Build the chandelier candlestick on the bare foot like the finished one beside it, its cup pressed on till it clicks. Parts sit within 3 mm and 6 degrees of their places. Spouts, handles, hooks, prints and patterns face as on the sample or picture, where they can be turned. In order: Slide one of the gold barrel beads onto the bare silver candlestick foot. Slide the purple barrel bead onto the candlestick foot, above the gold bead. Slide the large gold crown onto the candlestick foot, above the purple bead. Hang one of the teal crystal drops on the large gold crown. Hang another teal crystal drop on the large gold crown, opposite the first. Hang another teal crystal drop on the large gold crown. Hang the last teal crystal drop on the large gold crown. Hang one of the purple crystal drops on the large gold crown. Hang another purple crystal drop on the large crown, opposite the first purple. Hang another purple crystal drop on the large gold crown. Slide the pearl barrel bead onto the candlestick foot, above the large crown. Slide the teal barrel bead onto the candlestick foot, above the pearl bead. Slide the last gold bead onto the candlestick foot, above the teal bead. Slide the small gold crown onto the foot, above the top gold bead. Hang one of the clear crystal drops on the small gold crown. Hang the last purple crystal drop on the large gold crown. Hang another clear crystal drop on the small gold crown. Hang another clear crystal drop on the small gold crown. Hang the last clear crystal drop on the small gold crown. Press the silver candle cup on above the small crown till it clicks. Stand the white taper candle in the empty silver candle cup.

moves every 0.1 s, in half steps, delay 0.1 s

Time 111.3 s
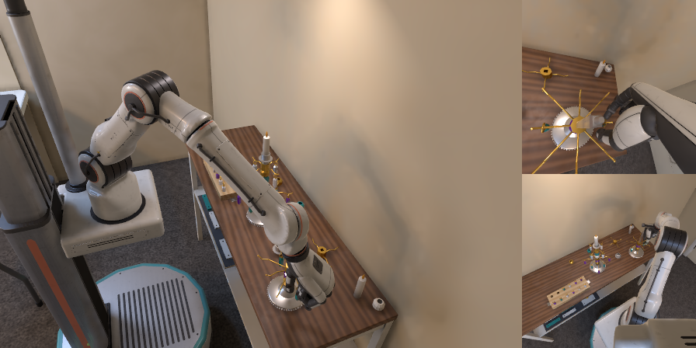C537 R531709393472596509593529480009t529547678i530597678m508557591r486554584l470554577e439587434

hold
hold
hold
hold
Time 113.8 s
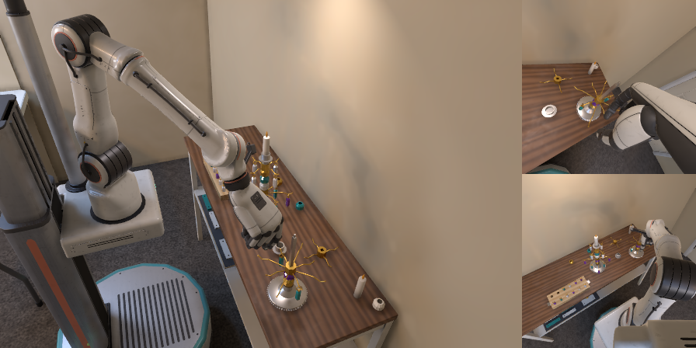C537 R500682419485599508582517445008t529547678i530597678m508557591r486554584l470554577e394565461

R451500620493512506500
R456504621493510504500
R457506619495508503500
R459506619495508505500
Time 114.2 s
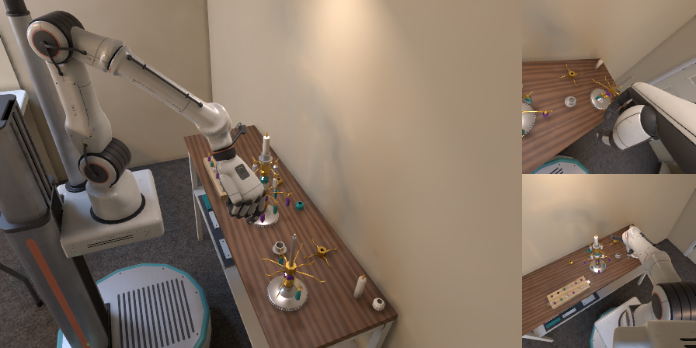C537 R489682444485599502576513437008t529547678i530597678m508557591r486554584l470554577e380565464

R460510623495506505500
R464512622495504503500
R464514622496502503500
R467516625496502503500
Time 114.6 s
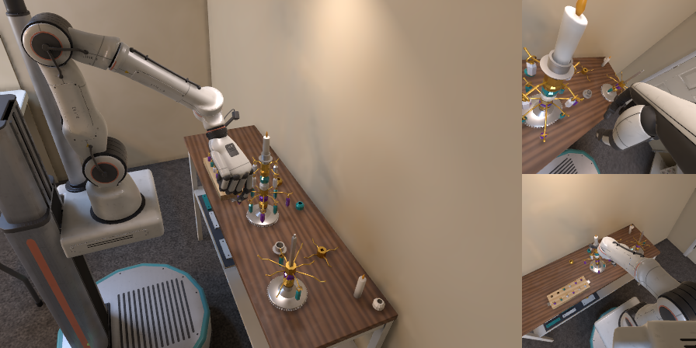C537 R480684470485599497573509432008t529548678i530597678m508557591r486554584l470554577e379565460

R467520627496500503500
R472522630496498503500
R476524632496498503500
R482526628496498501500
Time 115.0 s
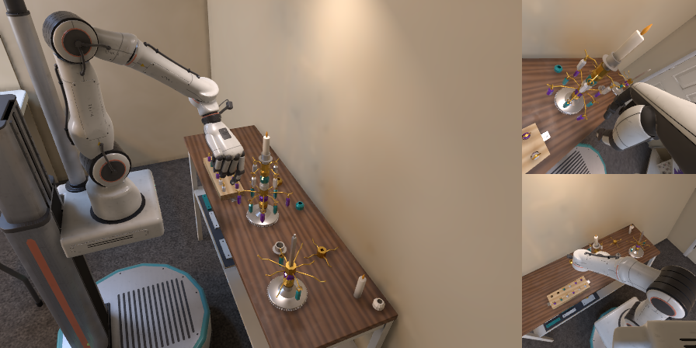C537 R474688497485599491573505431008t529548678i530597678m508557591r486554584l470554577e390565465

R483528626496496501500
R487528623496496501500
R488530621496494501500
R491532612498494500500
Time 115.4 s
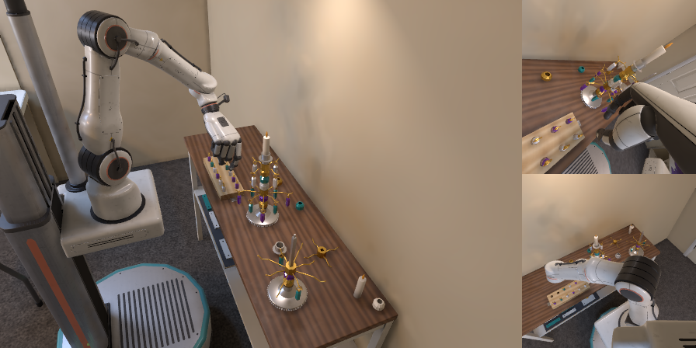C537 R470693524487598485574500433008t529548678i530597678m508557591r486554584l470554577e403568484

R492534608498496500500
R493534595498496500500
R495536587498496500500
R497538572500496500500
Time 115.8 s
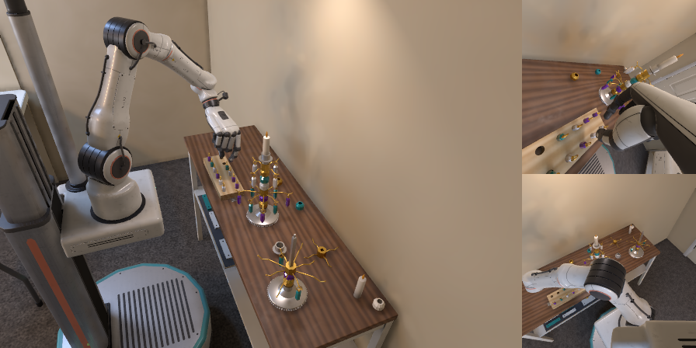C537 R468700547488597481576497435008t529548678i530597678m508557591r486554584l470554577e409577503

R497538556500496500500
R497540537
R498542519
R498542509
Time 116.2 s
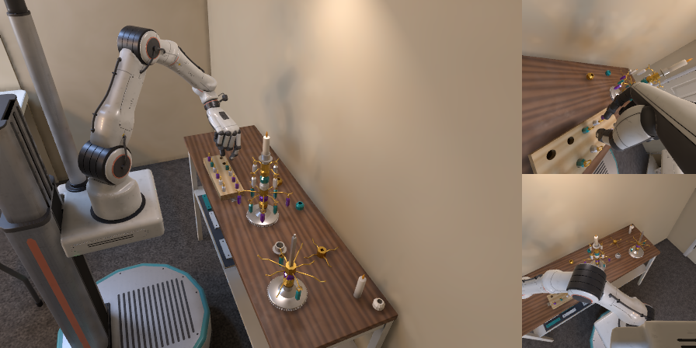C537 R468709559488597478577495437008t529548678i530597678m508557591r486554584l470554577e412585515

R498538502
R500534500
R500530498
R499524496
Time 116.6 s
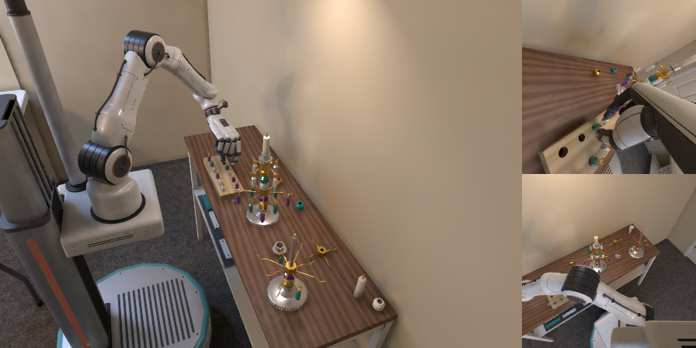C537 R468717561488597479578496437008t529548678i530597678m508557591r486554584l470554577e414589519

R499516496
R500510498
hold
R498500498
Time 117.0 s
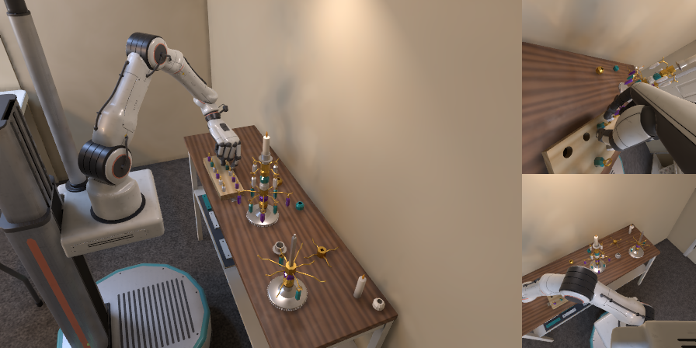C537 R468722561488597479578496437008t529548678i530597678m508557591r486554584l470554577e414591521

hold
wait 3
R501498496
R501500494
hold
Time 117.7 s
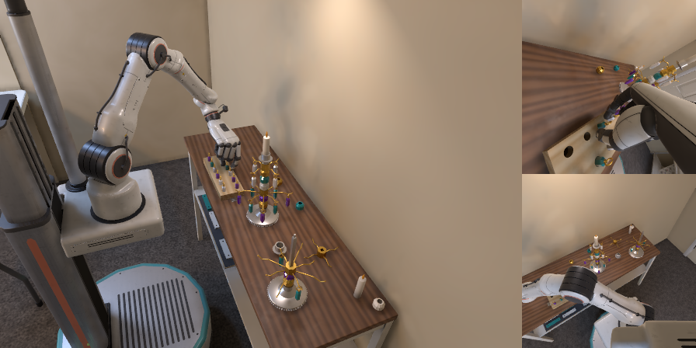C537 R468722561488597480578496437008t529548678i530597678m508557591r486554584l470554577e414591521

hold
Rt500503500i500496500
Rt500505500i500491501
hold
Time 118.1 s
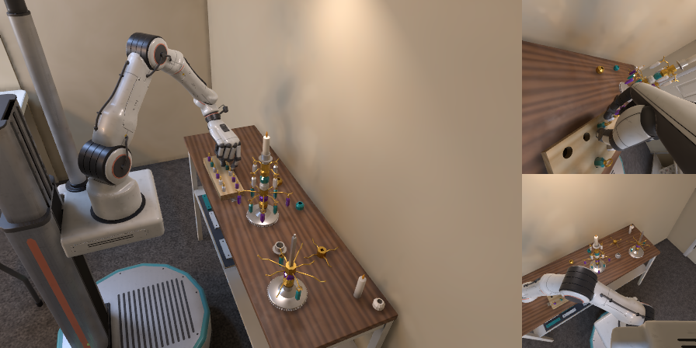C537 R468722560488597480578496437006t529549678i530595678m508557591r486554584l470554577e415591521

Ri500491500
hold
hold
Ri500498499
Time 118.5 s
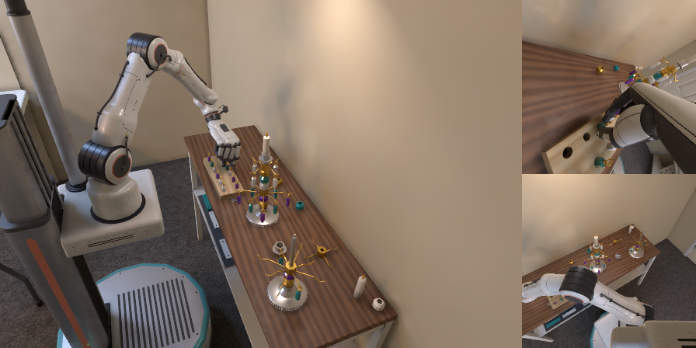C537 R468722560488597480578496437000t529552678i530586679m508557591r486554584l470554577e415591521

Rt500502499i500497499
Rt500503498i500496498
hold
Rt500504498
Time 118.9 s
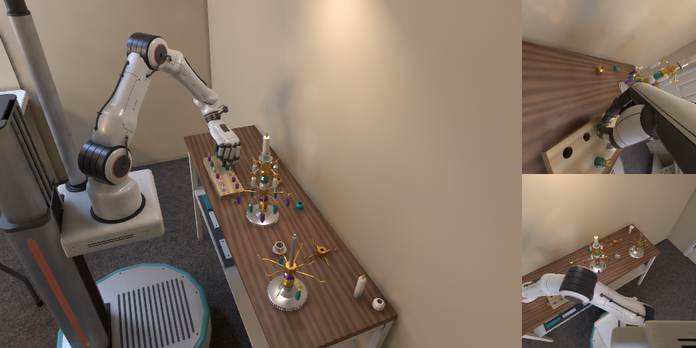C537 R468722560488597480578496437000t529552677i530584678m508557591r486554584l470554577e415591521

Rt499505498i499497499
hold
R500494498
R500490498
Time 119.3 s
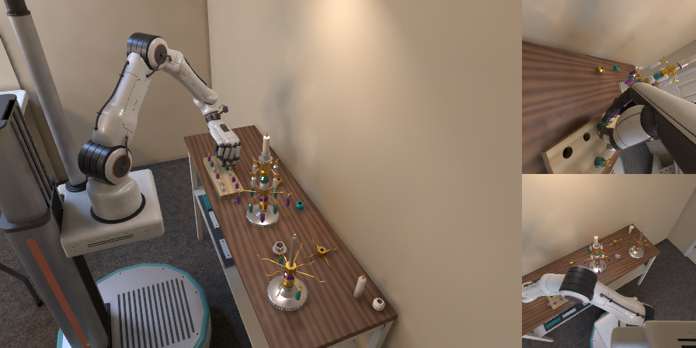C537 R468722560488597479578496437000t528553676i529584678m508557591r486554584l470554577e415591521

R500484498
R500478498
R500470498
R499466496
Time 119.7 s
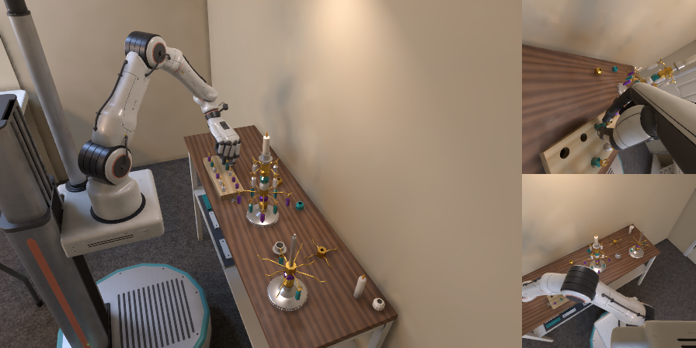C537 R468719560488597480578496437000t528553676i529584678m508557591r486554584l470554577e414590519

R496462489
R494456479502500500500
R491454467504502499500
R490452453504502499500
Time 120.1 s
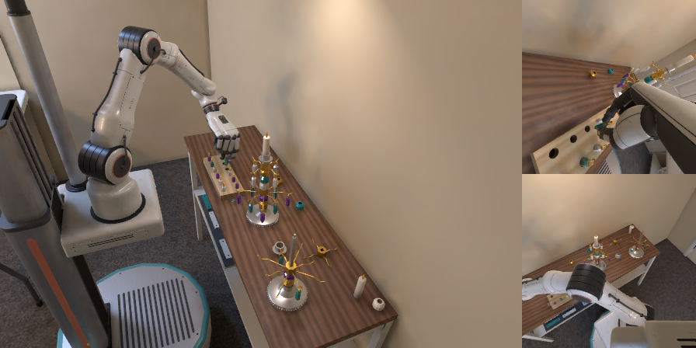C537 R467710557489597481578497437000t528553676i529584678m508557591r486554584l470554577e412585514

R491454437504502499500
R493454426506504499500
R497456415508504498500
R499458408506504499500
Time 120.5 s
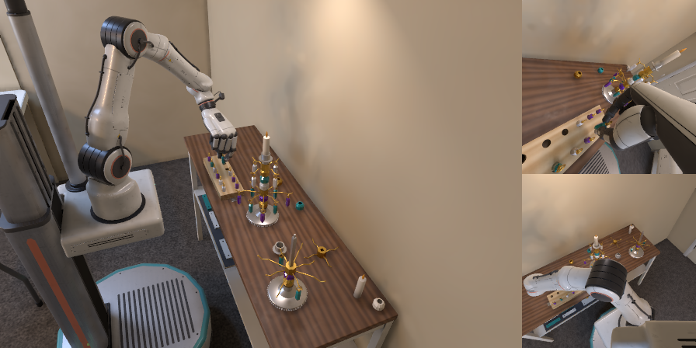C537 R465701544489598486576499435000t528553676i529584678m508557591r486554584l470554577e407575500

R502460402506506499500
R508462398505506497500
R512462391505504497500
R516466390505504497500
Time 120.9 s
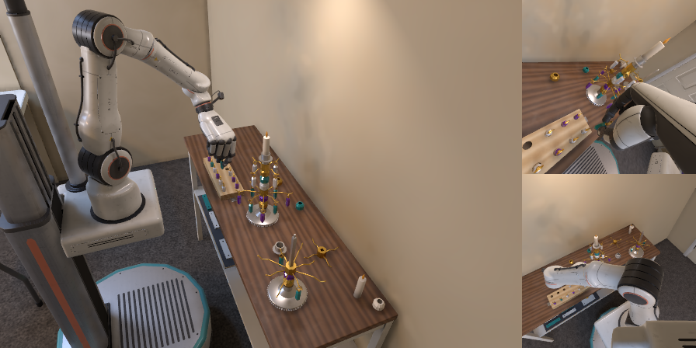C537 R467692523490599493574502433000t528553676i529584678m508557591r486554584l470554577e399567480

R522468391505506497500
R529470392505506497500
R537472392506504499500
R546476395504502499500
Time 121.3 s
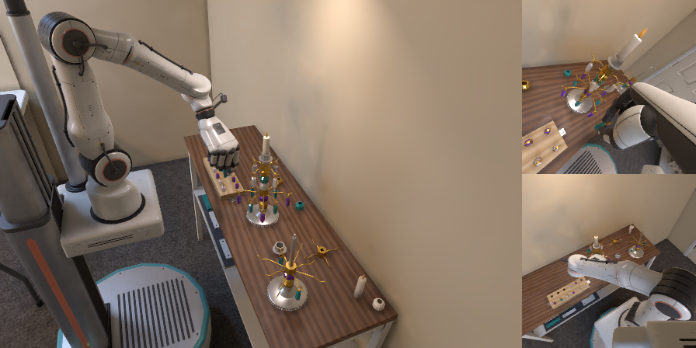C537 R472686500491600500572506430000t528553676i529584678m508557591r486554584l470554577e387565462

R559482402502502500500
R572488405502502500500
R586492411502502500500
R596496413502500502500
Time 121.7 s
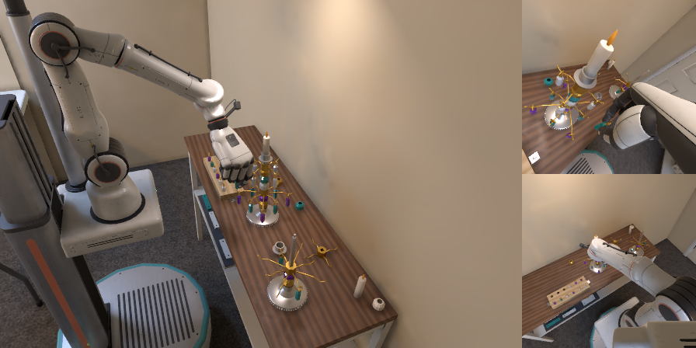C537 R485683479489599504571511430000t528553676i529584678m508557591r486554584l470554577e381565460

R607500417501500504500
R614506419501500504500
R617514425498500502500
R619518424498500502500
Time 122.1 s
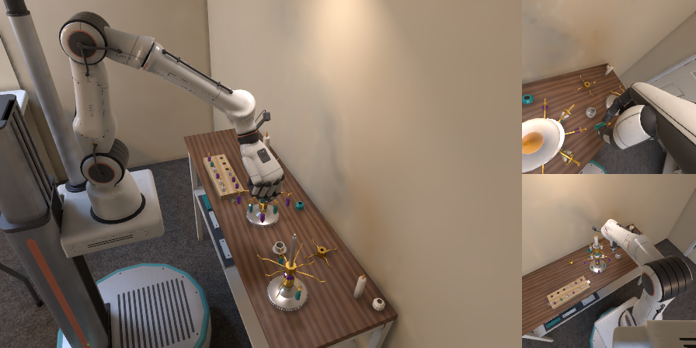C537 R508683461485599507570516431000t528553676i529584678m508557591r486554584l470554577e398565465

R618524427499498504500
R612528428497498505500
R602534428495498505500
R587538429497496507500
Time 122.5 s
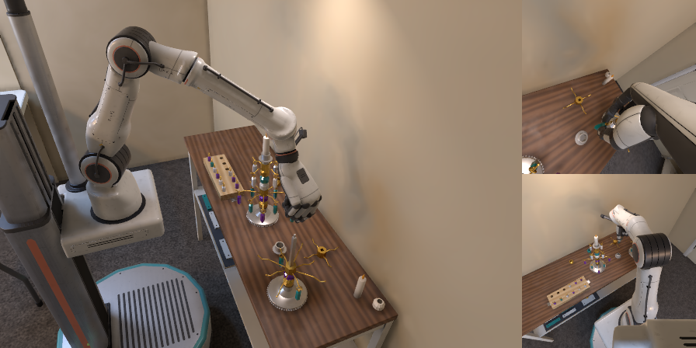C537 R532689445478597507570520431000t528553676i529584678m508557591r486554584l470554577e424572463

R571542428497494507500
R553544428495494507500
R533544432495494505500
R518542437495494505500
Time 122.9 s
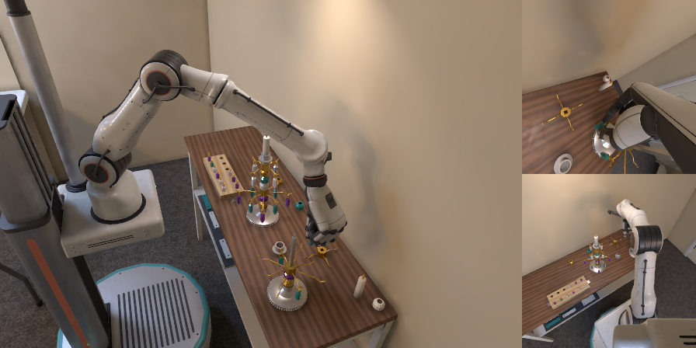C537 R546697430470595504571525434000t528553676i529584678m508557591r486554584l470554577e443584457

R506538448495496505500
R498532460495496503500
R497520474496496501500
R498508488
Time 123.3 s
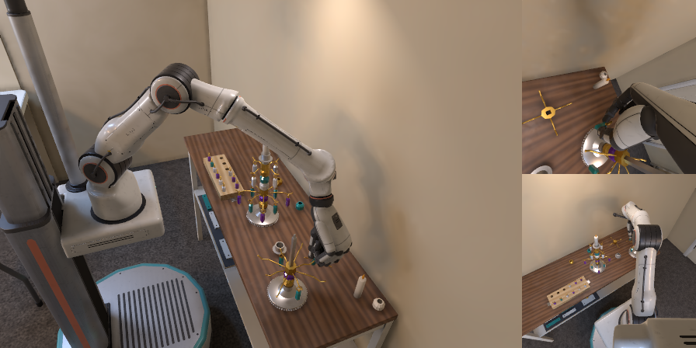C537 R546705419466594500572526436000t528553676i529584678m508557591r486554584l470554577e449590453

hold
R498500498
hold
hold
hold
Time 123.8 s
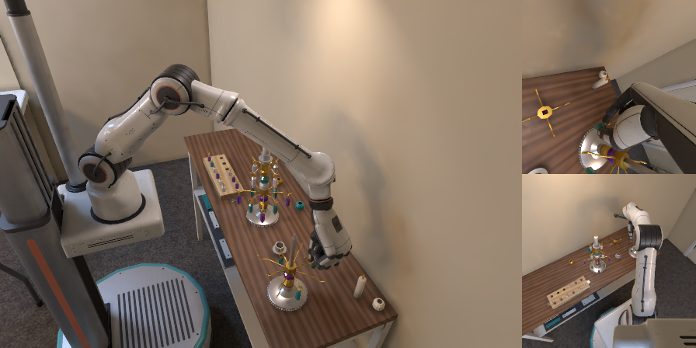C537 R546706418467594500573525436000t528553676i529584678m508557591r486554584l470554577e450590452

hold
hold
R496496503
hold
R496498503
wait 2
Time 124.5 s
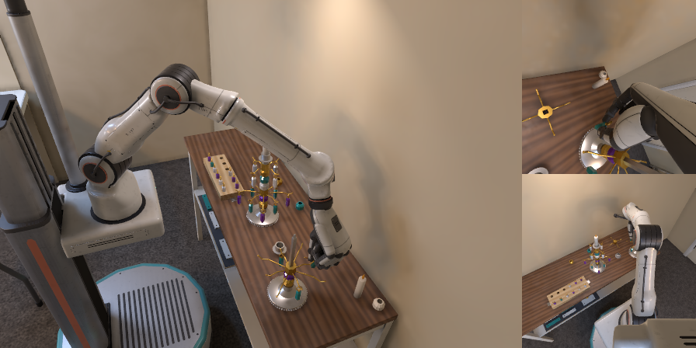C537 R546706418467594500573525436000t528553676i529584678m508557591r486554584l470554577e449590452

hold
R494498499
R489500496502500502500
R485500495504500501500
R482504493
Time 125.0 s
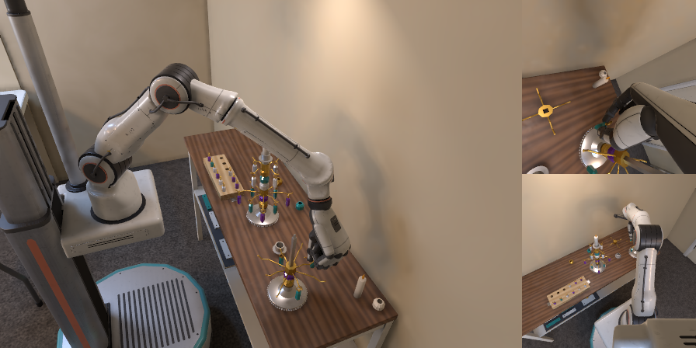C537 R545706418466594500572526436000t528553676i529584678m508557591r486554584l470554577e449590452

R480506494504500499500
R480508494
R482508493
R487508497
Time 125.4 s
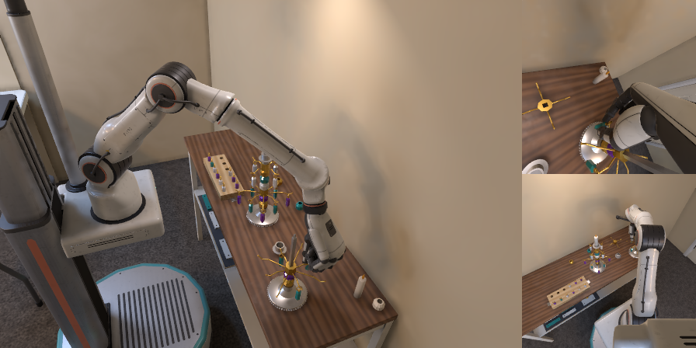C537 R542708416466594503572528437000t528553676i529584678m508557591r486554584l470554577e447588451

R489506498
R494502499
hold
R498498500
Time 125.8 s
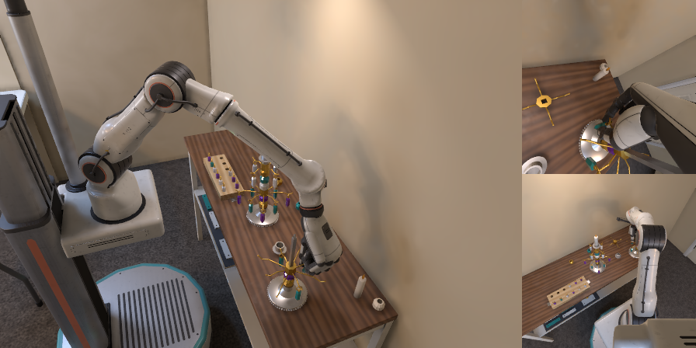C537 R540710416466594503572528437000t528553676i529584678m508557591r486554584l470554577e447588450

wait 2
R498498500t507496500i499509499
Rt510494500i498509500
Rt512492500i497509499
Rt501497501i500511500
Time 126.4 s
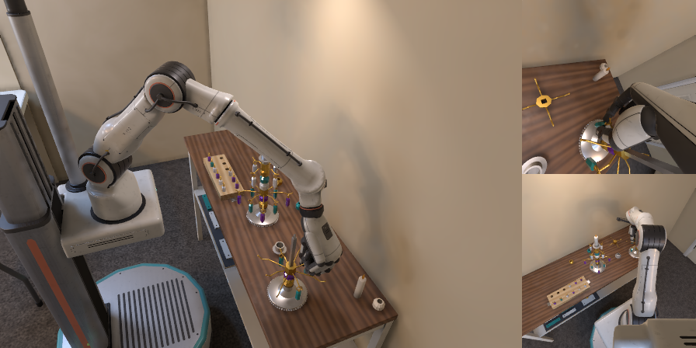C537 R540710416466594503572528437002t534550676i528591677m508557591r486554584l470554577e447588450

Rt494500501i502510501
Rt491502501
Ri502502501
Rt497500500
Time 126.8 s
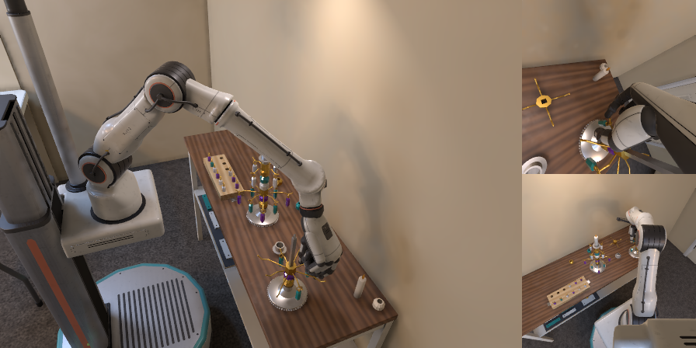C537 R540710416466594503572528437011t533547677i529602678m508557591r486554584l470554577e447588450

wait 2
R498498502
R501498504
R506496507
R510494510
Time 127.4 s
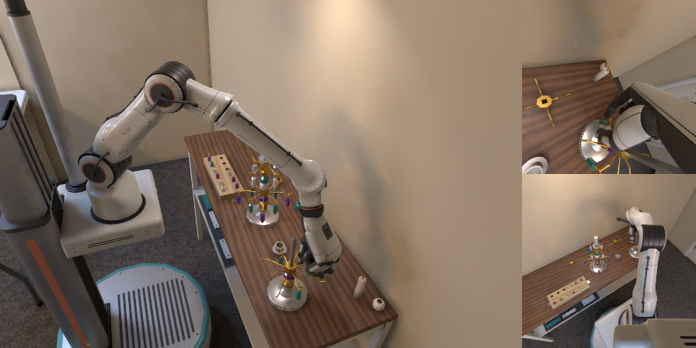C537 R540710416466594503572528437011t530547677i530602678m508557591r486554584l470554577e447588451

R513492516
R515490521
R517480523500502500500
R515468521500504498500
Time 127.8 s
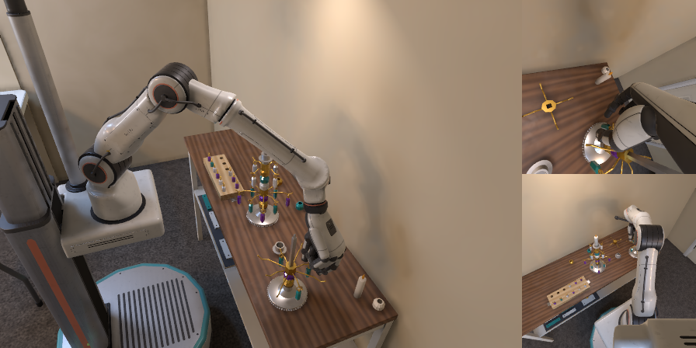C537 R543708419466594503572528437011t530547677i530602678m508557591r486554584l470554577e448589452

R505454525502504498500
R494446532502504498500
R478444541501506496500
R459446549503508493500
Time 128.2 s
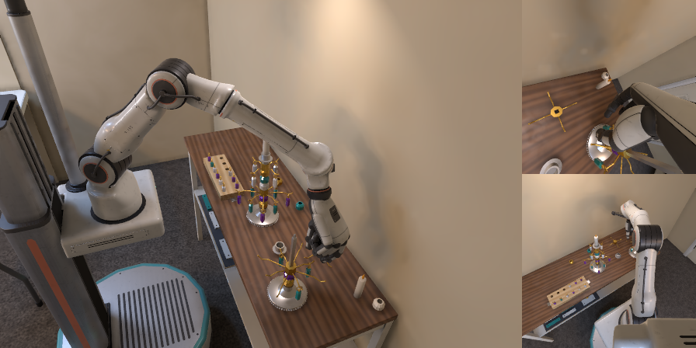C537 R545700425468595504571527435011t530547677i530602678m508557591r486554584l470554577e446587455

R440450557503508493500
R425456562503508493500
R412464569503510493500
R400470572505512493500
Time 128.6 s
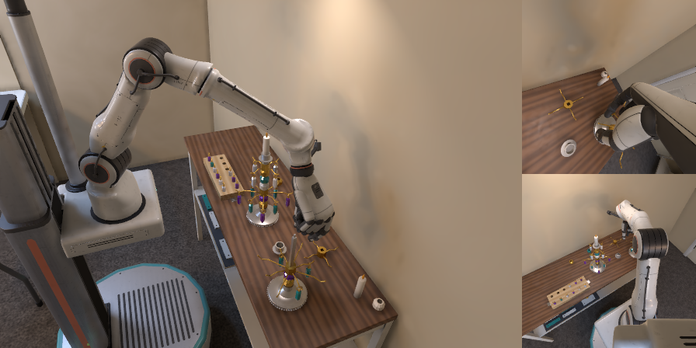C537 R534690437474596507568524431011t530547677i530602678m508557591r486554584l470554577e431576460

R391476576505512493500
R389482578505514493500
R388488582502514491500
R387494587502516491500
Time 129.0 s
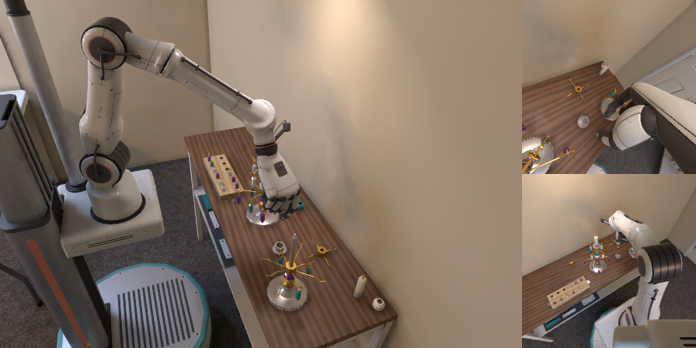C537 R512684454483598512563520425011t530547677i530602678m508557591r486554584l470554577e407567464

R394500589503518493500
R403504594501518494500
R414510595501518496500
R421514600501520496500
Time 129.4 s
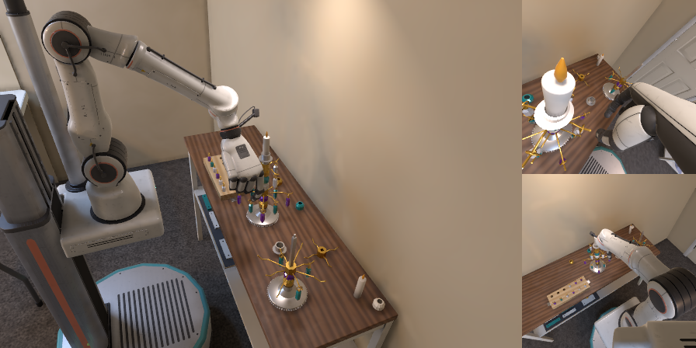C537 R490684474494599513555514417011t530547677i530602678m508557591r486554584l470554577e386565463

R429516602499522496500
R436518607500524498500
R443520612500524498500
R449522611498524498500
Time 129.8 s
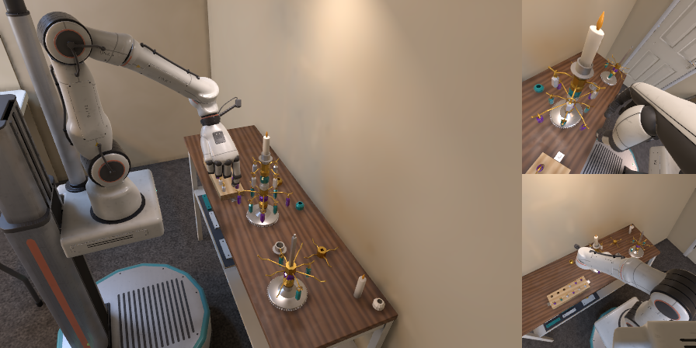C537 R475687496502599512540510409011t530547677i530602678m508557591r486554584l470554577e387565463

R454524612498524498500
R456524611498526498500
R459526609498524500500
R463526610498524500500
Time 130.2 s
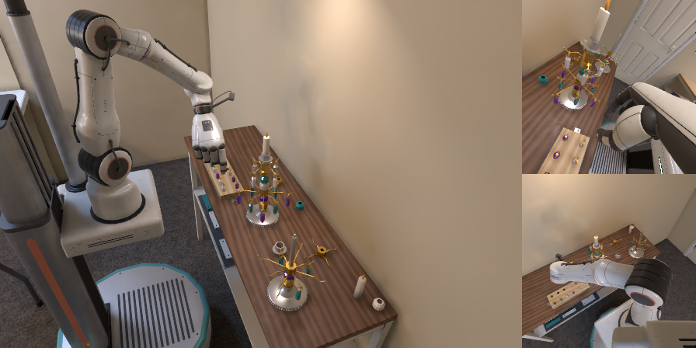C537 R465692519508599507522505403011t530547677i530602678m508557591r486554584l470554577e399567478

R465528607498524498500
R466528603498524498500
R469530598498522500500
R472530592498520500500
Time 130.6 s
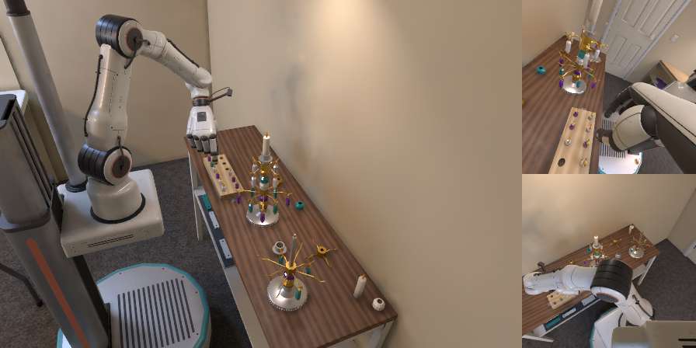C537 R457697542511599501504500400011t530547677i530602678m508557591r486554584l470554577e406574499

R474532583498518500500
R478534572498516500500
R483538559500512500500
R487540544502510500500
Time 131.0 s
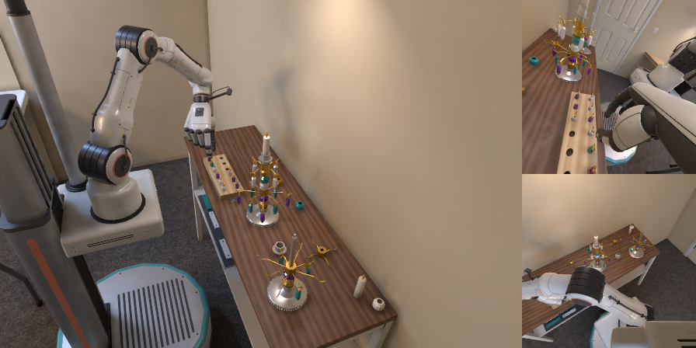C537 R452704560512599495490496401011t530547677i530602678m508557591r486554584l470554577e410586517

R492540528502506502500
R497540513502502502500
R499540504
R500538500
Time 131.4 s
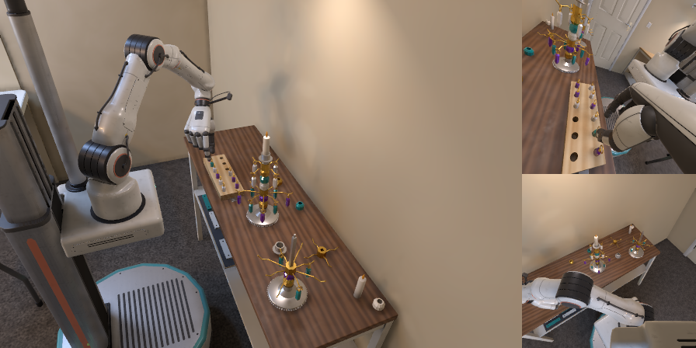C537 R450713567512599494484496401011t530547677i530602678m508557591r486554584l470554577e412594525

R500534498
R500530498
R500522498
R500514498
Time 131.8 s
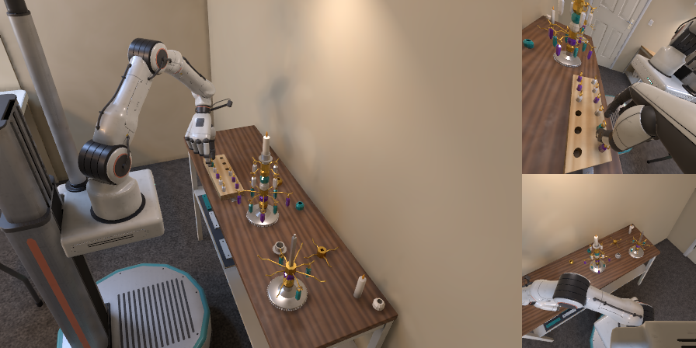C537 R450721568512599494485496401011t530547677i530602678m508557591r486554584l470554577e413597528

R500508498
hold
hold
hold
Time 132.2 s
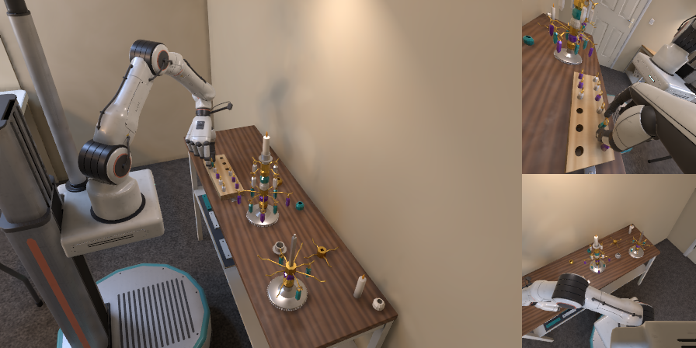C537 R450723568512599495485496401011t530547677i530602678m508557591r486554584l470554577e413598528

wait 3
R499500496
R501500494
R501498496
hold
hold
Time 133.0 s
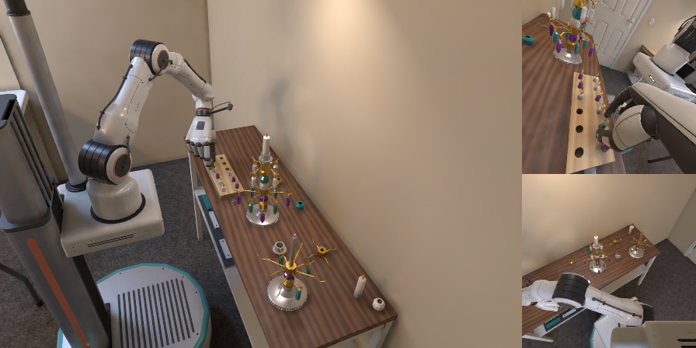C537 R450723567511599495485496401011t530547677i530602678m508557591r486554584l470554577e413598528

Rt500506500i500489500
Ri501491501
Ri500491501
Ri500490499
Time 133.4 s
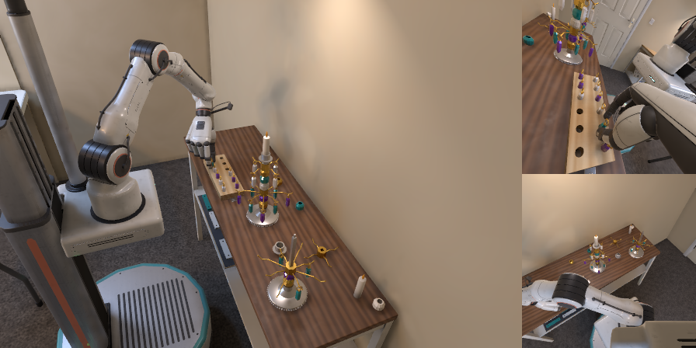C537 R450723567511599495485496401003t530551677i530594679m508557591r486554584l470554577e413598528

Rt499500500i499491499
hold
Ri500497500
Ri500497500
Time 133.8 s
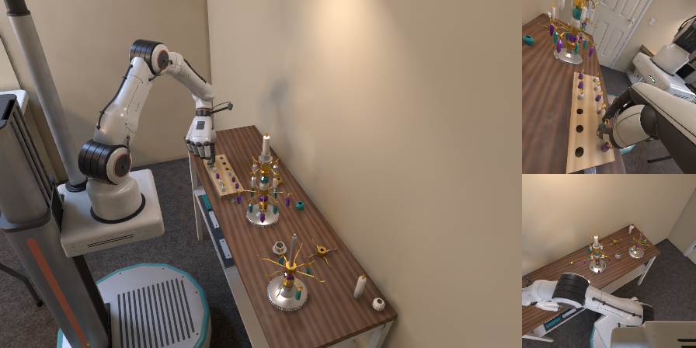C537 R450723567511599495485496401000t529552677i530586678m508557591r486554584l470554577e413598528

Rt500502499i500496499
Ri500496499
Rt500504499
Rt500506499i500497499
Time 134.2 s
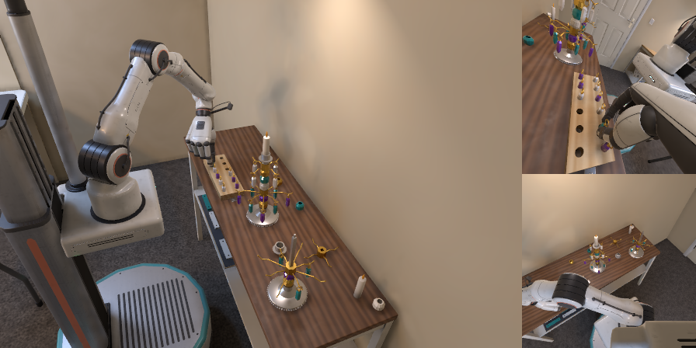C537 R450723567512599495485496401000t529552677i530584678m508557591r486554584l470554577e413598528

Rt501507498i500498498
R500496498
R500492498
R500484498
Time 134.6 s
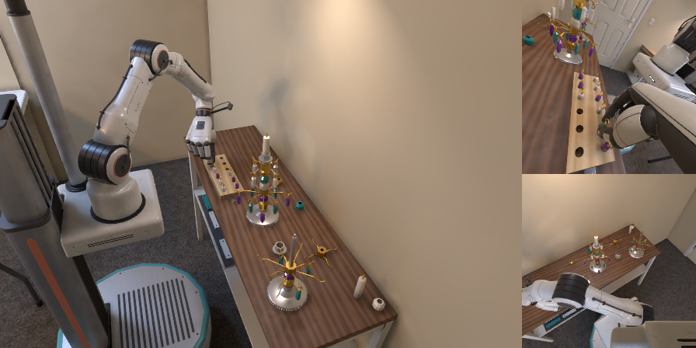C537 R450723567511599495485496401000t529554677i530585678m508557591r486554584l470554577e413598528

R497478496
R497470496
R499466496
R496464489
